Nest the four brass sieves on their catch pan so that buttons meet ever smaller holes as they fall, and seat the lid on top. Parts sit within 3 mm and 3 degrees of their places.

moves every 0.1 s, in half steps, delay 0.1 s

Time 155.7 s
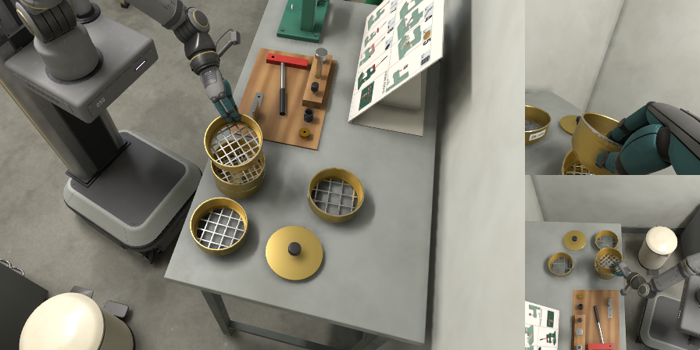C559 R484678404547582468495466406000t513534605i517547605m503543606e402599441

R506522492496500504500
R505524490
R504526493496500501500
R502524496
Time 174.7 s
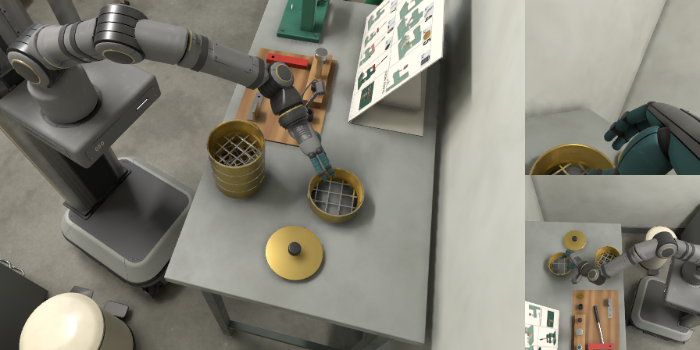C559 R534689377551582473506465406035t513516604i518563605m503563605e436626408

hold
hold
R504498510500498500500
R509500524500496500500
R514512539500492500500
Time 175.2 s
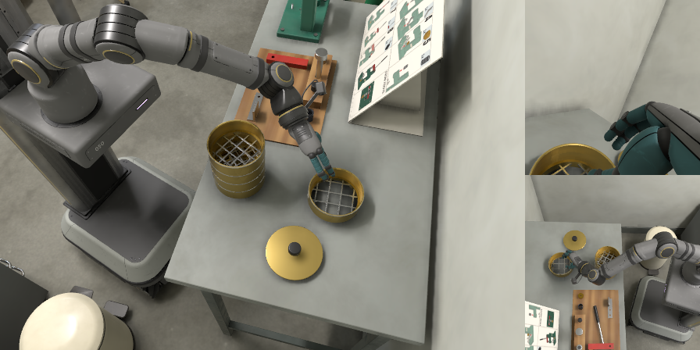C559 R534689377551582473506465406035t513516604i518563605m503563605e437626409

R517524544500490500500
R515532536501492499500
R511530526501494499500
R505520511
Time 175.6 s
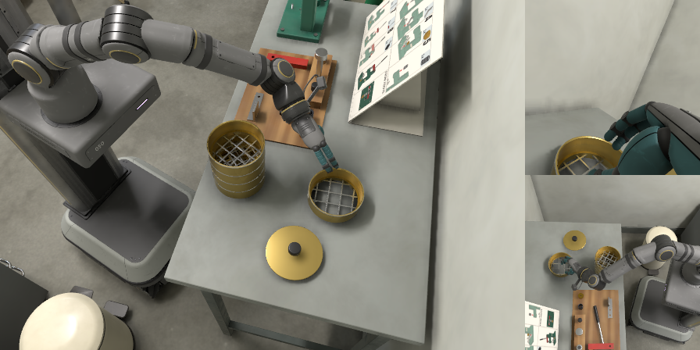C559 R537692384552582475510465407035t513516604i518563605m503563605e438628411

R501510504500498500500
hold
hold
hold
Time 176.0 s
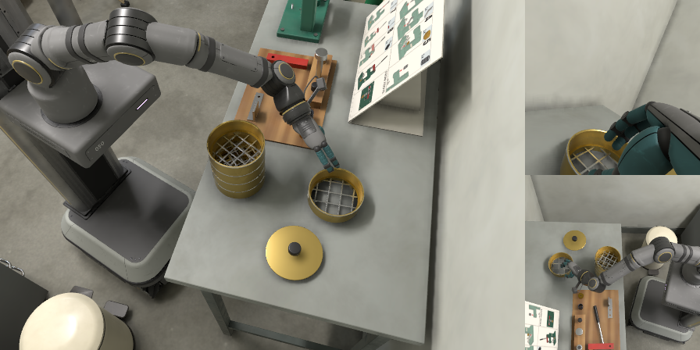C559 R538695385552582476511466407035t513516604i518563605m503563605e439630411

R500518497t500503500i500498500m500498500
R501538499t500505500i500496500m500496500
R501556499
R500562500t500504500i500496500m500496500
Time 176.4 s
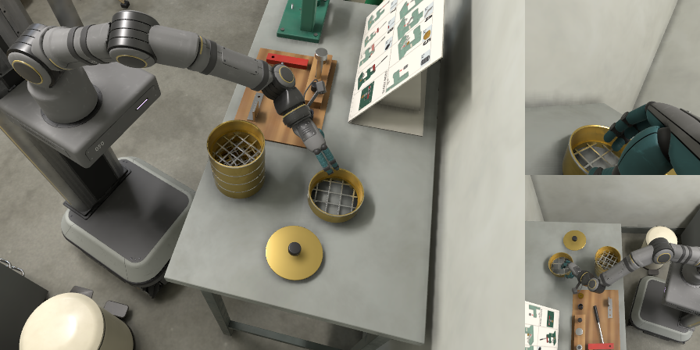C559 R538700385552582476512466407028t513519604i518560605m503560605e440633412

R499554499t500504500i500496500m500496500
R499542499i500496500m500496500
R499524499t500503500i500496500m500496500
Rt500504500i500496500m500496500
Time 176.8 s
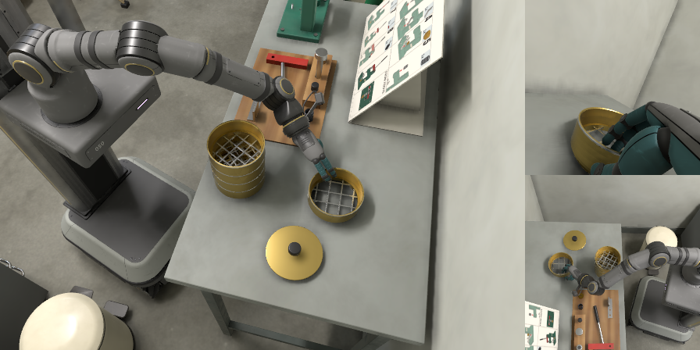C559 R538708385552582476511466407021t513522604i518556605m503556605e442637412

Ri500496500m500496500
Rt500504500i500496500m500496500
Rt500504500i500496500m500496500
Rt500504500i500496500m500496500
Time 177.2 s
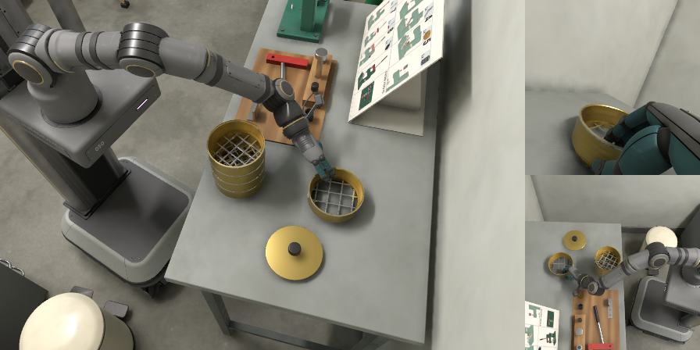C559 R538709385552582476511466407011t513527604i518551605m503551605e442638412

Rt500504500i500496500m500496500
Rt500504500i500496500m500495500
Rt500504500i500495500m500495500
Rt500504500i500495500m500495500
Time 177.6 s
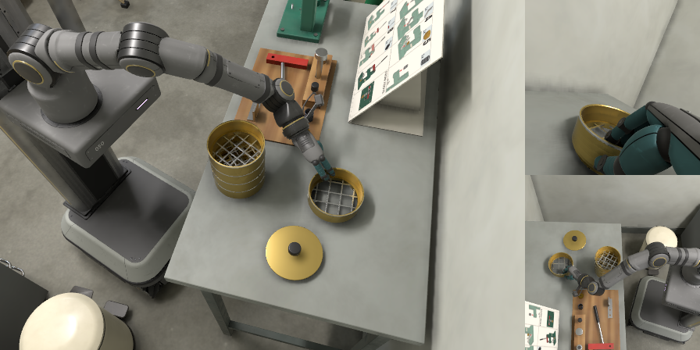C559 R538709385552582476511466407003t513531604i518547605m503546605e442638412

Rt500501500i499498500m501500500
R499498499t500505498i499497498m500500499
R499488499t501510496i499495497m500499498
R499472499t501512495i499493496m500497498
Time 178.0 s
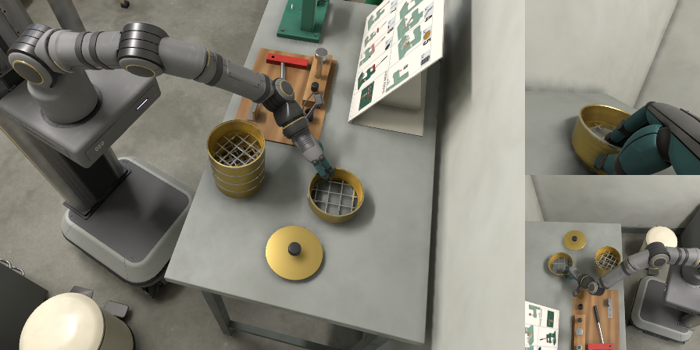C559 R538708385552582476512466407000t513532604i518545605m503544605e442638412

R499444499500502500500
R496420501500504500500
R490396507500508500500t500509497i500492497
R483382511500510500500i500490497
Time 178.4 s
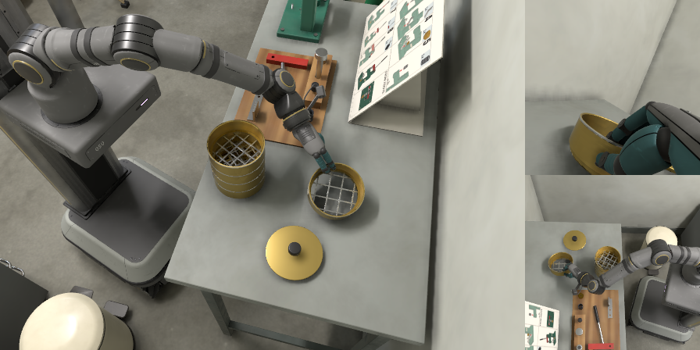C559 R537697386552582475510466407000t514533604i517547605m503543604e440631412

R473376518500514500500
R464378523500514500500
R454384527500516500500
R443390529500516500500
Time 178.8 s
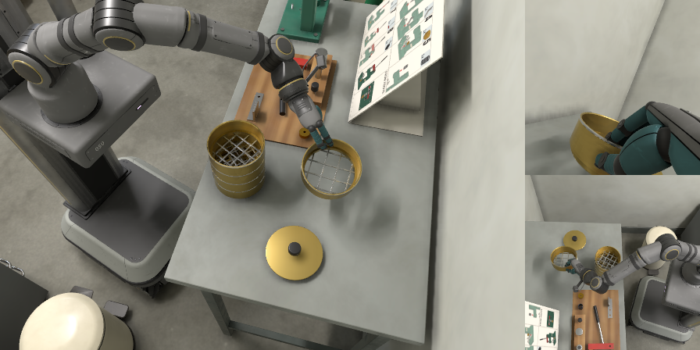C559 R533679389550582472503466406000t514533604i517546605m503543604e436622413

R430400533500518500500
R418410536500518500500
R407426535499518501500
R397440537499518501500
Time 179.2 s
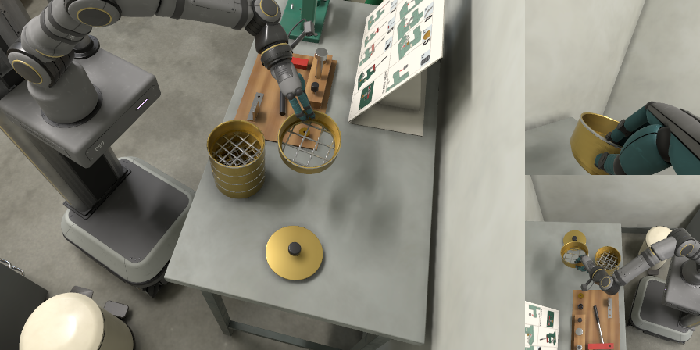C559 R521662394547582468494467406000t514533604i517546605m503543604e427610416

R389458533499516501500
R382472532500516500500
R385494526500516500500
R392510522500514500500
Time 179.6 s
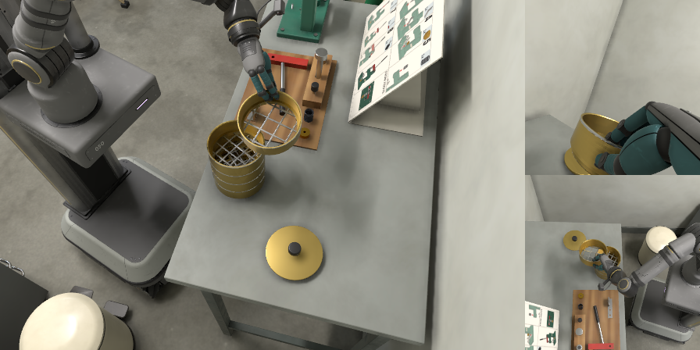C559 R500655401544582463484466407000t514532604i517546605m503543604e412597420

R416524513499512501500
R442528508
R467522503t499511496m500499500
hold
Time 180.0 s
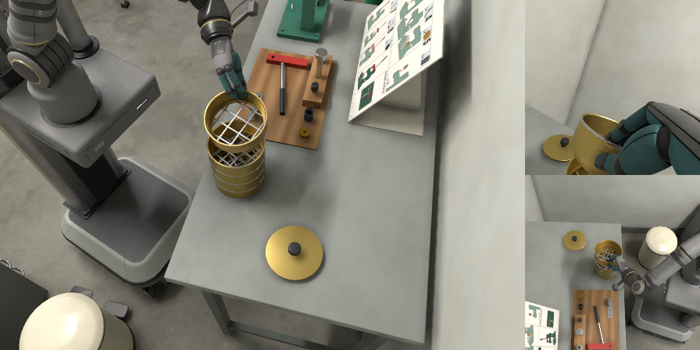C559 R489659403542582460480466408000t514532604i517546605m503543604e407595422

R496504498500502500500
hold
hold
R499506496500500503500
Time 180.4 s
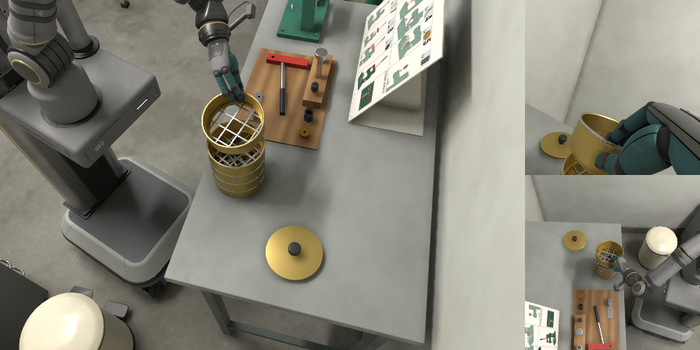C559 R488660403542582460479466408000t513533604i517546605m503543605e406594423

R500514494498500504500
R499522493
R499526493497500503500
R499526493
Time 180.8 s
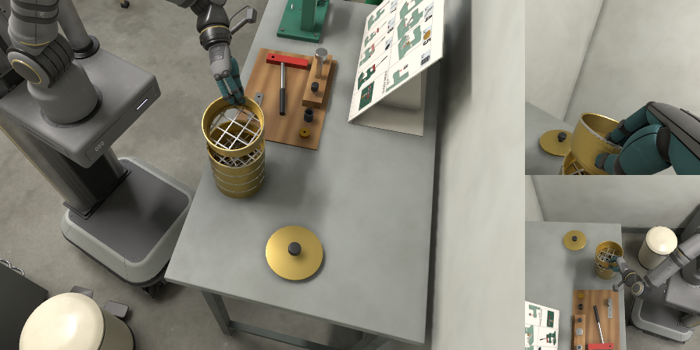C559 R488663402540582460480465409000t513533604i517546605m503543605e408595422

R499526496
R500520497
R499516499t498510496
R500512497
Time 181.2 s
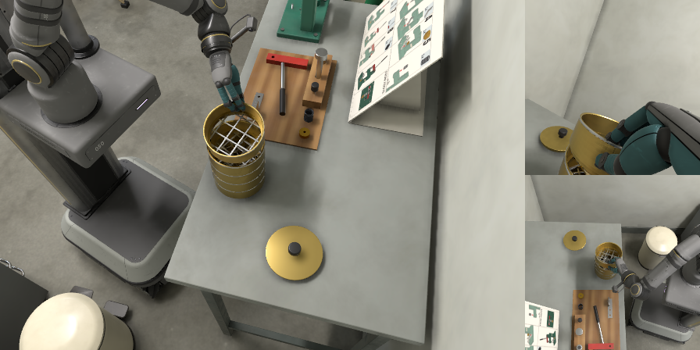C559 R488667402540582459480464409000t513533604i517546605m503543605e410596421

R499508496
R499506493499500501500
R496506493496500501500
R499512496490500504500
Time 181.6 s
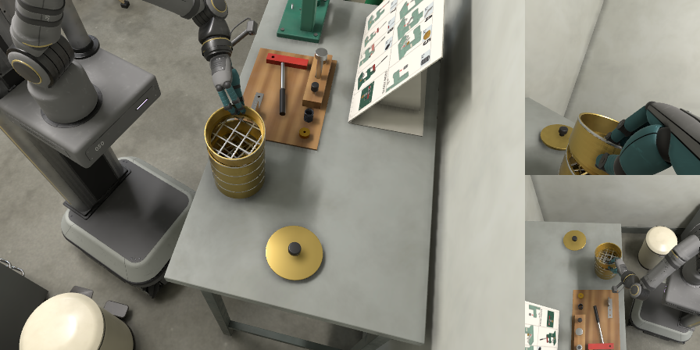C559 R488669401540582459480464409000t513532604i517545605m503543605e411597421

R499518501484500504500
R500522506480500505500
R501524507479500504500
R501520507483500502500
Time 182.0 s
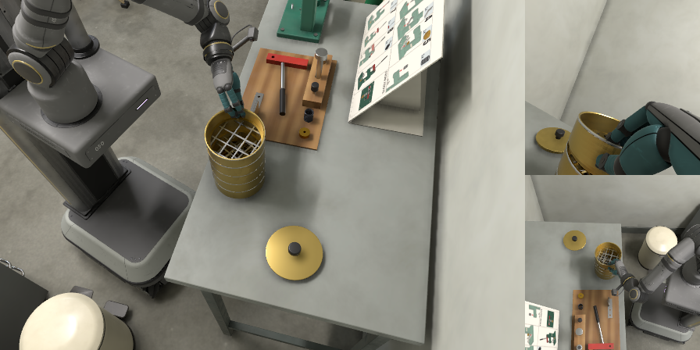C559 R487672401538579452481456412000t512532604i517545605m503543605e415599421

R500514506489500502500
hold
hold
R499500499
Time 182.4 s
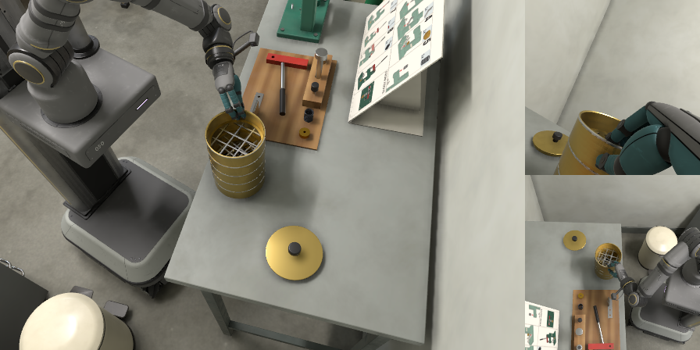C559 R487675402537576447481450415000t513533604i517545605m503543605e420602422

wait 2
Rt499505498i500496498
R500498497t500499500i500499500m500499500
Ri500501500m500501500
Rt500498500i500502500m500502500
Rt500498500i500502500m500503500
Rt500497500i500503500m500504500
Rt500493500i500508500m500509500
hold
